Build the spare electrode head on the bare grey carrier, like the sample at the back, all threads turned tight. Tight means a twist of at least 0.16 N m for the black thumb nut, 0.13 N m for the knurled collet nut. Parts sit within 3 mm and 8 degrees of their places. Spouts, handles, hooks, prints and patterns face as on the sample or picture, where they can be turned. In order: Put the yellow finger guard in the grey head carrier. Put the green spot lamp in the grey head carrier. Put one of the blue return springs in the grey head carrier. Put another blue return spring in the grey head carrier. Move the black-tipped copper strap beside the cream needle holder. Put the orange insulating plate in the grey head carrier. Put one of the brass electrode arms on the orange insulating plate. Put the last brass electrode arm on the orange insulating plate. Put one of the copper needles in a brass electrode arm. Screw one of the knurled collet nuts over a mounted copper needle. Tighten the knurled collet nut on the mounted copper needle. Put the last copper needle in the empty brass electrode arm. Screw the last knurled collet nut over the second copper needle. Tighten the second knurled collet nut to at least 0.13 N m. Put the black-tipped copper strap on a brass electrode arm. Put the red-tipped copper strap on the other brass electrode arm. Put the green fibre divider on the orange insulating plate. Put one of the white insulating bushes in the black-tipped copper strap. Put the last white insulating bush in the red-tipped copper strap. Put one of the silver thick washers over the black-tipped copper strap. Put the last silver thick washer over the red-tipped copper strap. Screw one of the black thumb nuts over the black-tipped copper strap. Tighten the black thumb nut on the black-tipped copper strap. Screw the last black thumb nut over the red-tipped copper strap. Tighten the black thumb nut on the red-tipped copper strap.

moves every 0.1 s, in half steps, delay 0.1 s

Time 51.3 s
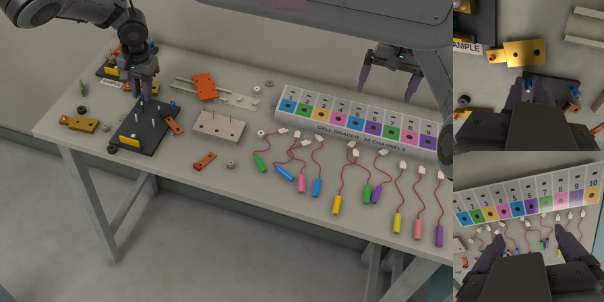C550 R593659432500600500594500467094e587601342 L448696465499600499594501465026e424585406

hold
L500496500
L500482500
L502466500500496500500
L512450489504476501500
L526446477511456502500
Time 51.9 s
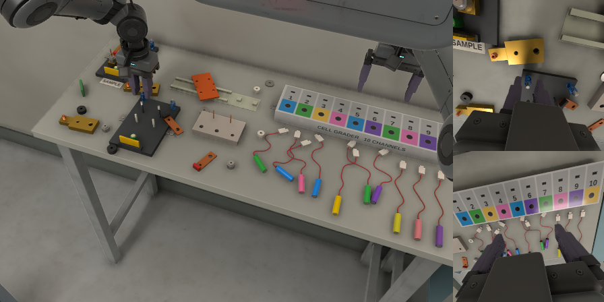C550 R593659433500600500594500467094e587601342 L448690465499600500595501469026e421583402

L548466456515442503500
L566488442516432507500
L572500433516428509500
L572504433516430509500
L567514434512430512500e519512472
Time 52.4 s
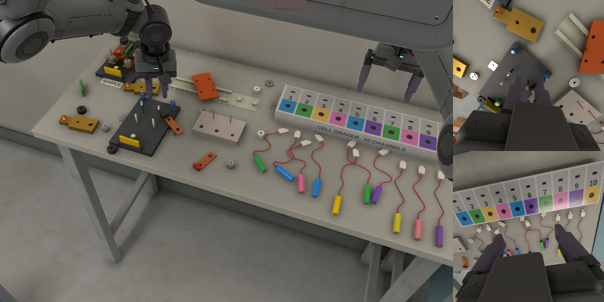C550 R594659432500600500594500467094e587601342 L464684451489599510595507529026e426587381

L561526439511434514500e521514504
L541530459508450511500e521514516
L519530474503468507500e521512514
L504520491503484504500e514508509
Le505502503
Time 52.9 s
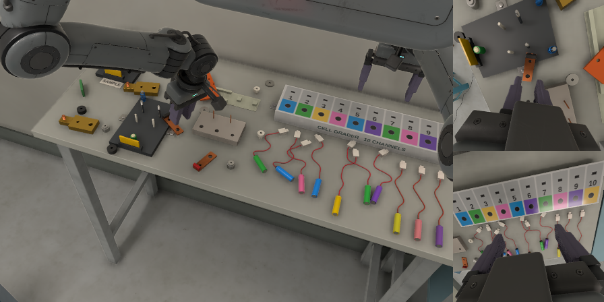C550 R593659433500600500594500467094e587601342 L475691438475596509571512570026e431590383

hold
hold
L492524502498502500500
L486546503498500502500
L491542504
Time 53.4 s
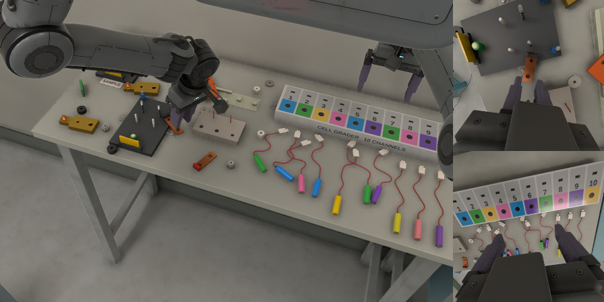C550 R593659432500600500594500467094e587601342 L474694439475596509571512570026e432591383

L494528503
L496514501
L498504500
hold
hold
L500500500500500500490
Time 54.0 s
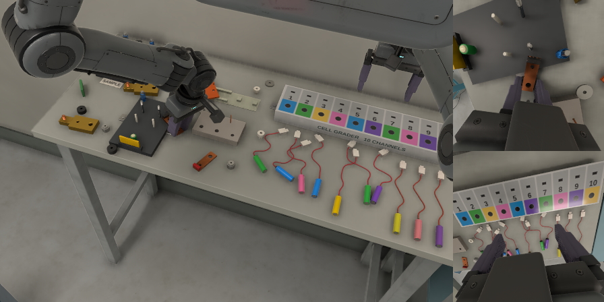C550 R593659432500600500594500467094e587601342 L473701439474596509570513570026e434592385

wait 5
L500500500500500500496
hold
hold
L500486500
L503472495500500498500
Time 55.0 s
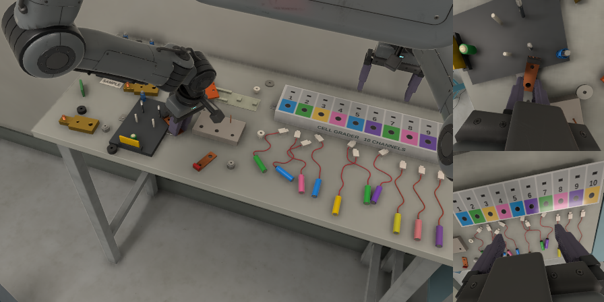C550 R593659432500600500594500467094e587601342 L473700439474596509570513570020e434592385

L518464476496500489500
L534464453492500479500
L544484432491500475500
L545508428491498475500e511494441
L533532451494498479500
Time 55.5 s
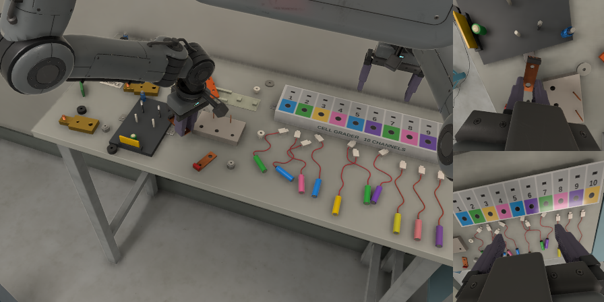C550 R593659432500600500594500467094e587601342 L480693427489599503571505570020e434590370

L516544479495500485500
L507536493496500491500
L502522500
hold
hold
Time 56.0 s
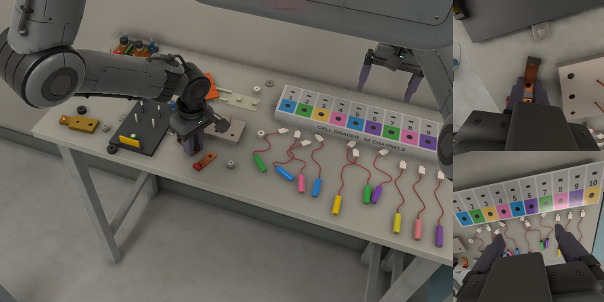C550 R593659432500600500594500467094e587601342 L484702423500600500571501570020e438592369

hold
L500500500500500500540
L500500500500500500540
L500502500500500500540
L500500500500500500540
L500500500500500500540
L500502500500500500537
hold
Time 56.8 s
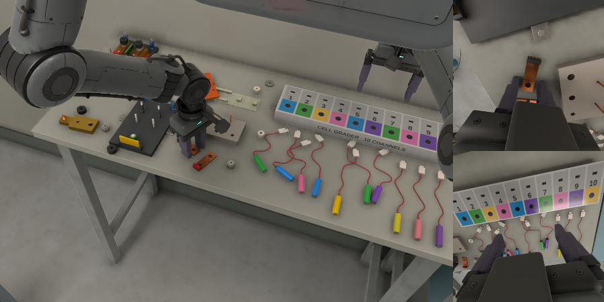C550 R593659432500600500594500467094e587601342 L484702423500600500571501570043e438592369

L500500500
hold
hold
L498496498
L500482498
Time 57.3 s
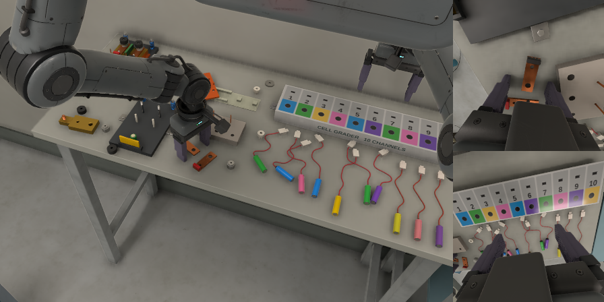C550 R593659432500600500594500467094e587601342 L484702423500600500571501570066e438592369

L501464504
L502450530500510500500
L506444560500518500500
L509452586500522500500
L510468594500524500500
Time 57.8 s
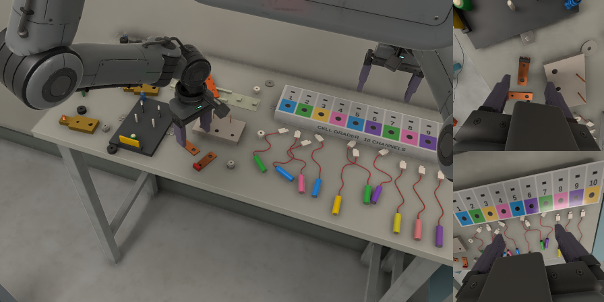C550 R593659432500600500594500467094e587601342 L484691429500600500576500565066e438591368

L511484600500524500500e534526571
L510494602500524500500
L510500604500524500500
L512506602500524500500
L511510600500524500500
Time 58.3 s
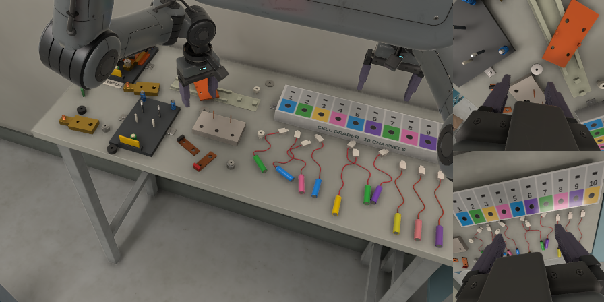C550 R593659432500600500594500467094e587601342 L488687460500600500590500544066e449598393

L509512596500524500500
L507510576500518500500
L504506552500510500500
L501504526
L500500508500502500500
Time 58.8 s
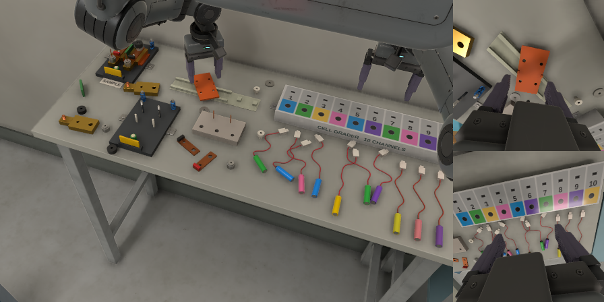C550 R593659433500600500594500467094e587601342 L490690479500600500596500529066e455597410

hold
hold
hold
hold
L500516498
L500530498
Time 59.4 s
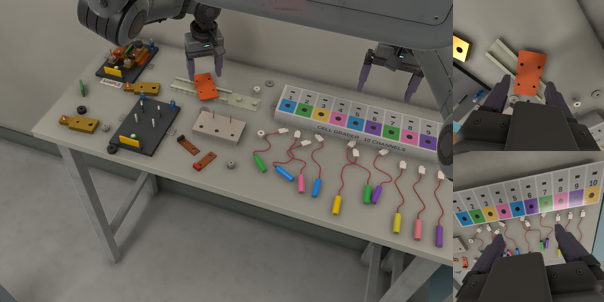C550 R593659432500600500594500467094e587601342 L490690480500600500596500528066e455596412

L502536500
L500534500502500500500
L500526500
L500516498
L500508502
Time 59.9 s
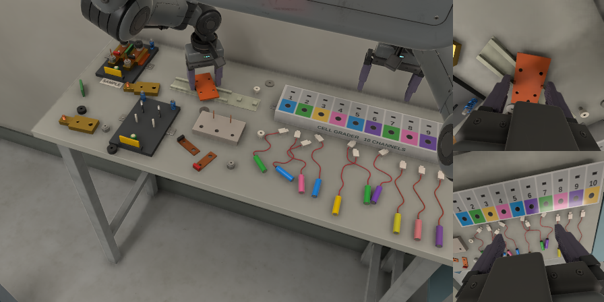C550 R593659432500600500594500467094e587601342 L489699480500600500596500528066e456596415

L500502502
hold
hold
L500500500500500500485
hold
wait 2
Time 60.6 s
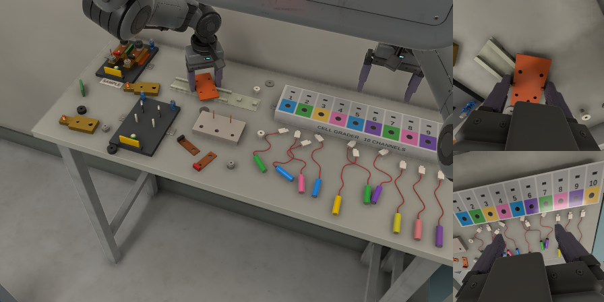C550 R593659432500600500594500467094e587601342 L490699480500600500596500528066e456596415

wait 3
L500500500500500500495
hold
hold
L500482498500498500500
L495464495500494500500
L480458481500482500500e476506462
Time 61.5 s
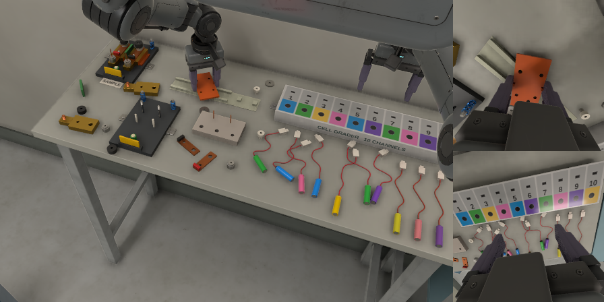C550 R593659432500600500594500467094e587601342 L490697480500600501596500529055e455596412

L465460466500470500500
L453466456500464500500
L450474455498462500500
L448480455498462500500
L448486453500462500500
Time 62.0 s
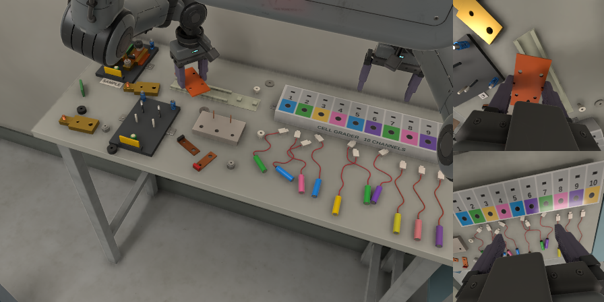C550 R593659432500600500594500467094e587601342 L478687470500600500583500556055e450598394

L445492450500462500500
L448494451500462500500
L448496453500464502500
L448500451500464502500e493492444
L447502449500462500500e496492448
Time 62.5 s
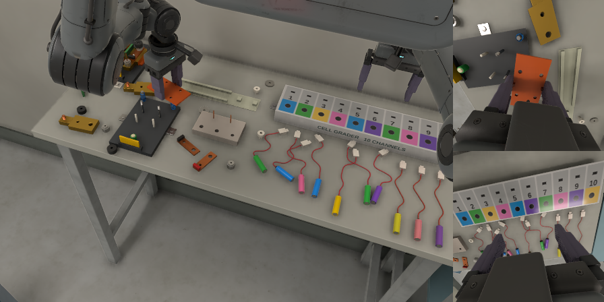C550 R593659432500600500594500467094e587601342 L465685458500600500560500580055e450598379

L450502453500464500500e503492451
L463510465500472500500
L475516478500482500500
L486510492500490502500
hold
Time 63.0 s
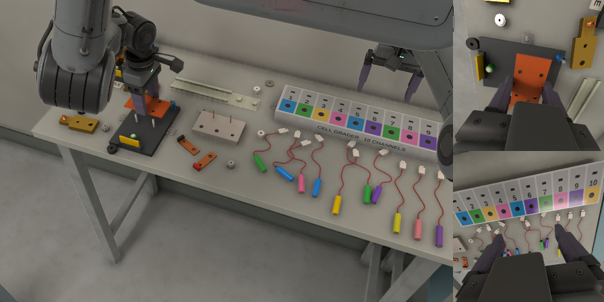C550 R593659432500600500594500467094e587601342 L453687447500600500534500594055e449596368

L502500500500500500500
hold
hold
L500506500
L500512502
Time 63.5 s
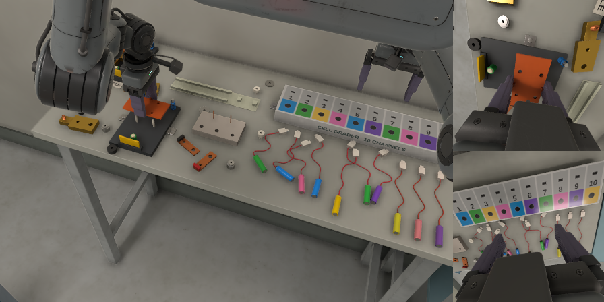C550 R593659432500600500594500467094e587601342 L453688447499600500534500594055e449596368

L500508502
hold
hold
L500516500
L500530500
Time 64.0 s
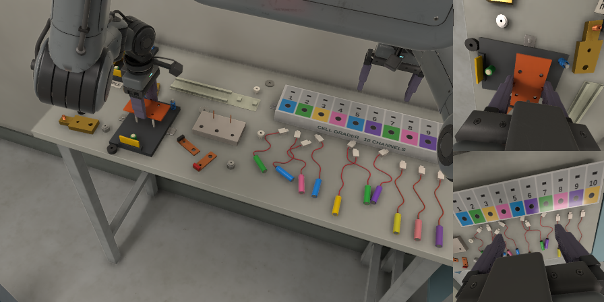C550 R593659432500600500594500467094e587601342 L453690447499600500534500594055e448596369

L500536500
L500534500
L500528500
L500518500
L500508500
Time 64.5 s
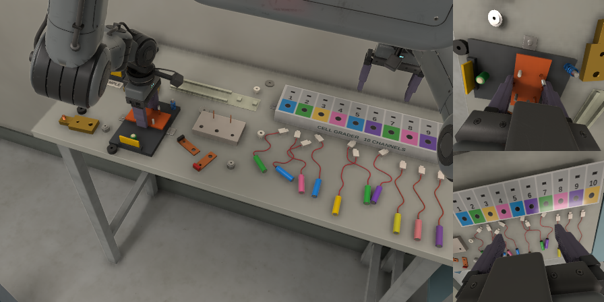C550 R593659432500600500594500467094e587601342 L453699447499600500534500594055e446596373

L500502500
hold
hold
hold
L500500500500500500510
L500500500500500500508
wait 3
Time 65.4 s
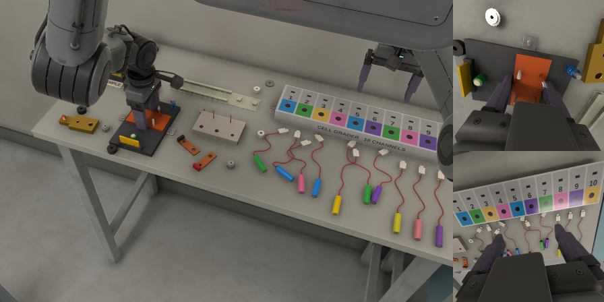C550 R593659432500600500594500467094e587601342 L453699447500600500534500594065e447596373

hold
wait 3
L500494500
L500486500
L500482500
L500482500
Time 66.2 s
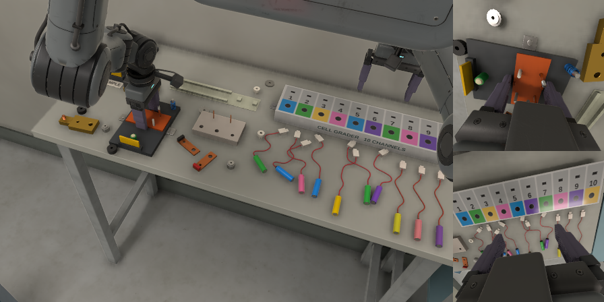C550 R593659432500600500594500467094e587601342 L453698447499600500534500594063e447596372

L500488500
hold
L500500500
hold
L500498500500500500487
L500480500
L500460502500506500500
